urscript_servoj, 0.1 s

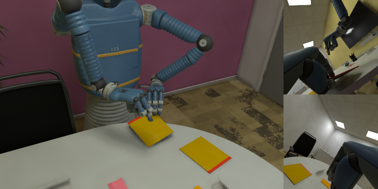R joints 125 5 10 118 -30 65 -7, 728 -63 224, 54 35 -76, 64 41 65, 0, tips 37 69 129, 32 76 198, 11 70 120, -18 65 106. L joints 81 30 25 126 -57 95 -48, 498 87 63, 67 -40 -62, -54 32 -78, 6, tips 27 -59 196, 36 -89 198, 7 -93 198, -22 -90 194. Torso joints 276. Camera 1677 -615 1051, -75 40 -53, 45 89 3
servoj([2.1730, 0.0943, 0.1810, 2.0529, -0.5233, 1.1382, -0.1168]) # right
rq_move(255) # right
set_thumb([0.037, 0.069, 0.129]) # right
set_index([0.032, 0.076, 0.198]) # right
set_middle([0.011, 0.070, 0.120]) # right
set_ring([-0.018, 0.065, 0.106]) # right
servoj([1.4146, 0.5209, 0.4308, 2.2049, -0.9884, 1.6530, -0.8367]) # left
rq_move(244) # left
set_thumb([0.027, -0.059, 0.196]) # left
set_index([0.036, -0.089, 0.198]) # left
set_middle([0.007, -0.093, 0.198]) # left
set_ring([-0.022, -0.090, 0.194]) # left
set_torso([0.276])

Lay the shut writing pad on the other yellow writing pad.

servoj([2.1745, 0.0942, 0.1810, 2.0536, -0.5224, 1.1374, -0.1169]) # right
set_thumb([0.037, 0.070, 0.129]) # right
set_index([0.031, 0.077, 0.198]) # right
set_middle([0.010, 0.070, 0.119]) # right
set_ring([-0.019, 0.064, 0.106]) # right
servoj([1.5055, 0.5375, 0.4630, 2.2745, -0.9750, 1.6506, -0.8621]) # left
rq_move(255) # left
set_thumb([0.027, -0.064, 0.195]) # left
set_index([0.037, -0.085, 0.197]) # left
set_middle([0.007, -0.091, 0.198]) # left
